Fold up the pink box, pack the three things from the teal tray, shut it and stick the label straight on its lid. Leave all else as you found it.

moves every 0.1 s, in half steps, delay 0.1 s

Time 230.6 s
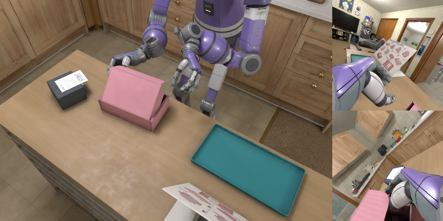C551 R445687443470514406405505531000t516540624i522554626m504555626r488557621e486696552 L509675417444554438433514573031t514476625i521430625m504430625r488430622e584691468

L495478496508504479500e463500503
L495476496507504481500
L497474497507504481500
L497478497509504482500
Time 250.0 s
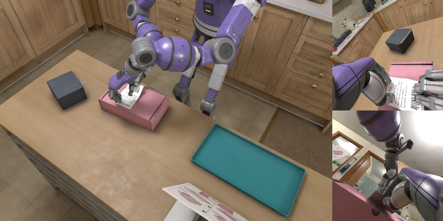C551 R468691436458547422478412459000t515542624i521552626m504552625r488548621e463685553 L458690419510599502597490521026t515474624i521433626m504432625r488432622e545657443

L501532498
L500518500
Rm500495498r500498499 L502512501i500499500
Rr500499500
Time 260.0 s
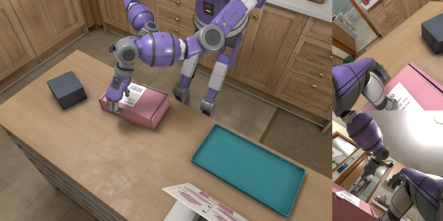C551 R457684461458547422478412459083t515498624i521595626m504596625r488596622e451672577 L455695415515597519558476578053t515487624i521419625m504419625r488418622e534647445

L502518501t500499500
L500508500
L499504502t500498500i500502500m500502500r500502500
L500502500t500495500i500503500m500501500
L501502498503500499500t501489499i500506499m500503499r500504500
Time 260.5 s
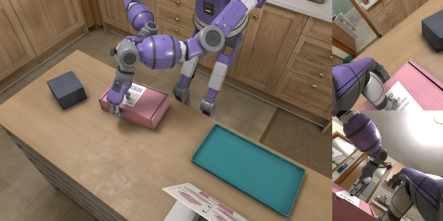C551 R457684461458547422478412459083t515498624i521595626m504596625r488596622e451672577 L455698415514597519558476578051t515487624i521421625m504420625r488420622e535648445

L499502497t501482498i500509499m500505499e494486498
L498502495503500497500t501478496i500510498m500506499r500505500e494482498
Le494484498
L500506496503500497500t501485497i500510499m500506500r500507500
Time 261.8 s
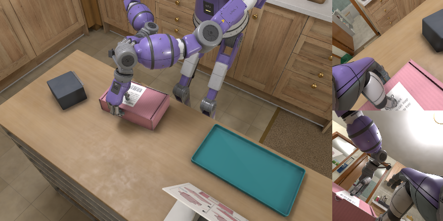C551 R457684461458547422478412459083t515498624i521595626m504596625r488596622e451672577 L455698414517596523557472577044t514485625i521426626m504427625r488426622e533644446

L500512500501500498500t502474494i499513497m500506498r500506500e496492499
L499512497504500495500t503468492i499516496m500507498e486484508
L498512495507500494500t503469492e478480517
L500514496506500496500t503472492i500517496m500506499r500503500e476484517
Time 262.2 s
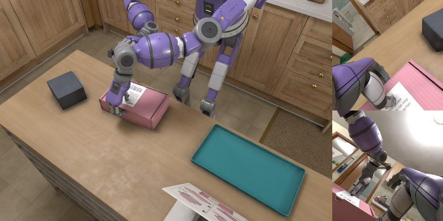C551 R457684461458546422479411459083t515498624i521595626m504596625r488596622e451672577 L455698414518595524557470577034t514479624i521429625m504431624r488431622e531641446

L500514496506500496500e474482522
L500514496504500495500t503476493i500517496m500506499r500503500e472482528
Lt503479494r500503500e483492517
Lt502482495m500506499r500503500
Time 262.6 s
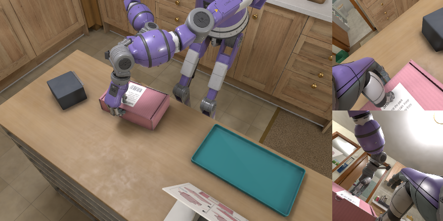C551 R457685461458547422478412459083t515498624i521595626m504596625r488596622e451672577 L455698413521593529556464575023t515470622i521431625m504433624r488434622e524635451

L503516499t500507503i500501500m500499501r500496500
Lt500510503i500501500m501498501
Lt499511503
Lt499510502i500502500
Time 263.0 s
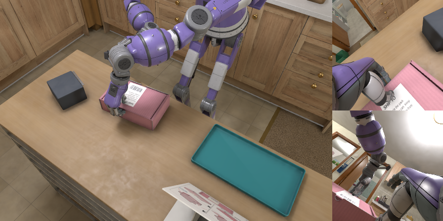C551 R457685461458547422478412459083t515498624i521595626m504596625r488596622e451672577 L455697413522593529556464575022t516469623i521431625m504433625r488433622e524634452

L502514501t499510502i500498500m500497500r500497500
L501504498t500510501i500497500m499496500r500496500
L499492497499500502500i500496500
L496472499495500507500i500498500
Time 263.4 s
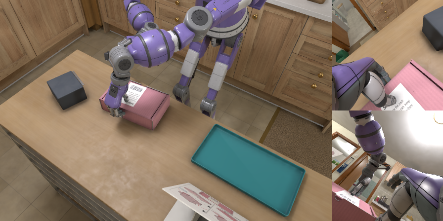C551 R457685461458547422478412459083t515498624i521595626m504596625r488596622e451672577 L455698413522593529555463575037t515481625i521430625m504429625r488429622e524635452

L502460501492500510500t500497500e557504443
L507458505491500512500t500494499i500502500m500502500r500502500e562496440
L515470523489506511500t500491499i500505500m500505500r500504500e564500445
L525484546488512508500t500492499r500504500
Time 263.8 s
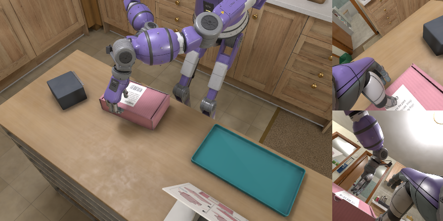C551 R457684461458546422479411459083t515498624i521595626m504596625r488596622e451672577 L455691413516596524557471577038t515482625i521428625m504428625r488428622e533635442

L533492560486514509500t500495500
L534498562484514513500t500495499i500503499m500502499
L535500565481516516500t500501500i500501500m501500500
L534502562480516518500t500500501
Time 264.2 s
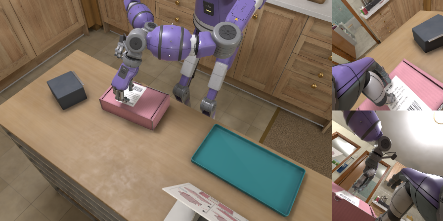C551 R457684461458547422478412459083t515498624i521595626m504596625r488596622e451672577 L461689423510599512566484574026t515474624i521433625m504433625r488432622e548639433

L524516548486512514500t500501500i500499500m500499500e542518486
L514532529493506508500t500499500
L506540513497502503500
L501536503
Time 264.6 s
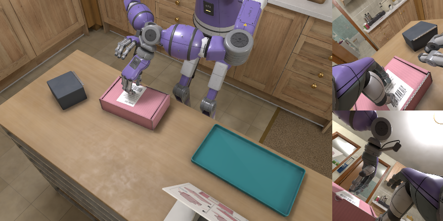C551 R457685461458547422478412459083t515498624i521595626m504596625r488596622e451672577 L466692432500600500572499569026t515474624i521433625m504433625r488432622e557643430

L500524500
L500514500i500499501
L502514501494500504500m500499501
L503514503487500512500i500498501
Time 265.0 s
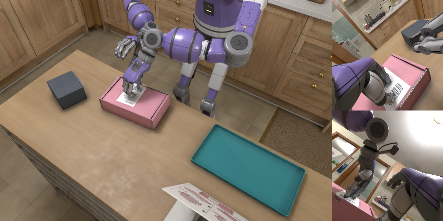C551 R457684461458546422479411459083t515498624i521595626m504596625r488596622e451672577 L466696432499600500572501569025t515473624i521434625m504433624r488432622e558646431

L505514504481500521500
L505512504479500522500
L504514501483500515500
L501514498t502503501i500498500m500498500r500498500
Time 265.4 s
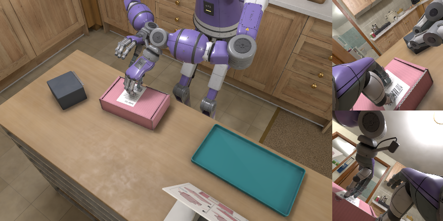C551 R457684462458547422479411459083t515498624i521595626m504596625r488596622e451672577 L466695433487598488571518568026t514473624i521432626m504432625r488432622e562649430

L500490494501500496500t502510501i500493500m500493500r500492500e498484495
L501460492511500489500t502506501i500499500m500499500r500498500e490460487
L522436483512504485500t501509500i500495500m500495500r500495500
L556438472511508487500t500509500i500491500m500491500r500492500
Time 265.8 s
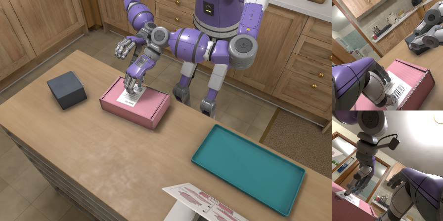C551 R457685461458547422478412459083t515498624i521595626m504596625r488596622e451672577 L466691432488599489572517568036t516479625i521428626m504428626r488427622e562646429

L579450462508510490500t499513500i500485500m500485500r500487500
L589464457507510492500t499515500i500484500m500484500r500485500
L592472456505510493500t499515500i500485500m500485500r500484500e598470484
L593474454504512495500e602468490
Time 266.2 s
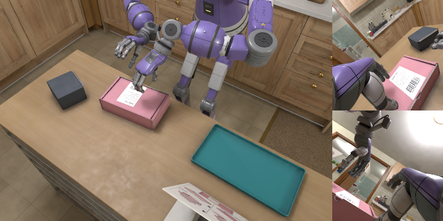C551 R457684461458547422479411459083t515498624i521595626m504596625r488596622e451672577 L481681426495600496577507564064t515493625i521414626m504414626r488415622e576638424

L592472456504512495500e600468498
L589476459505510493500
L569480467504508495500
L550486476503506497500
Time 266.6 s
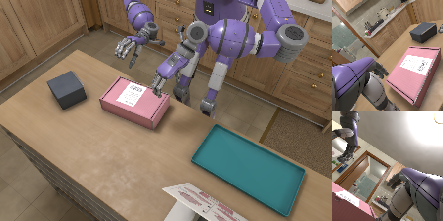C551 R457684461458546422479411459083t515498624i521595626m504596625r488596622e451672577 L500675417498600499582502558083t514503625i521404626m504404626r488404622e596632423

L526494489
L511498494501502498500
hold
L498500499
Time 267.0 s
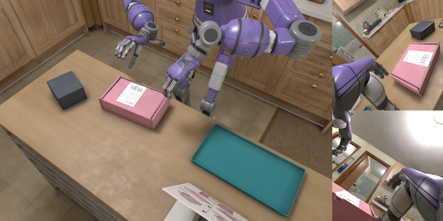C551 R457684461458547422479412459083t515498624i521595626m504596625r488596622e451672577 L507673414500600500584500555083t514503625i521404626m504404626r488404622e604631424

hold
hold
hold
hold
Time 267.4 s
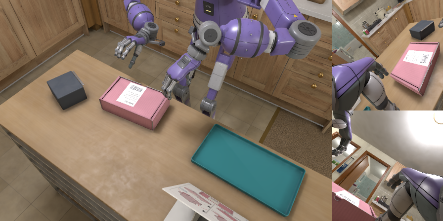C551 R457684461458547422478412459083t515498624i521595626m504596625r488596622e451672577 L507673414500600500584500555083t514503625i521404626m504404626r488404622e603630424

hold
hold
hold
hold
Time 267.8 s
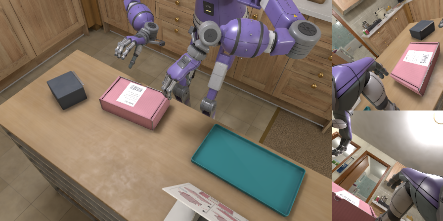C551 R457684461458547422478412459083t515498624i521595626m504596625r488596622e451672577 L507673414500600500584500555083t514503625i521404626m504404626r488404622e603630424

hold
hold
hold
hold
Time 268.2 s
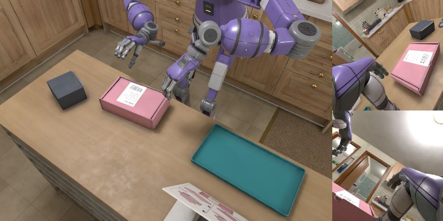C551 R457684461458547422478412459083t515498624i521595626m504596625r488596622e451672577 L507673414500600500584500555083t514503625i521404626m504404626r488404622e603630424

done
